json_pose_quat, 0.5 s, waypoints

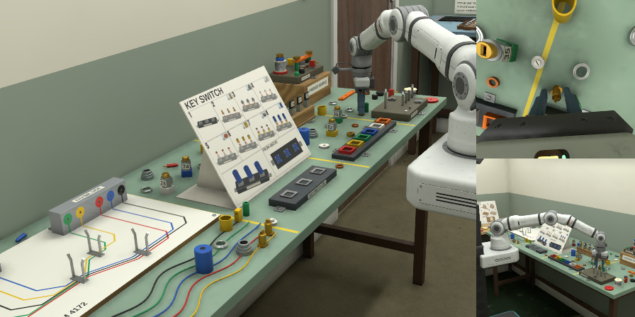R 605 -504 23, -1 0 -100, 50 -87 -1, 33. Base. Camera -341 1507 683, 56 -75 -35, -81 -58 -6
{"arm": {"position": [0.605, -0.504, 0.023], "rotation": [0.002, -0.966, -0.260, 0.002], "gripper": 0.033}, "base": [0.000, 0.000, 0.000]}

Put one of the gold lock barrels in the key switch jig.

{"arm": {"position": [0.605, -0.504, 0.022], "gripper": 0.009}}
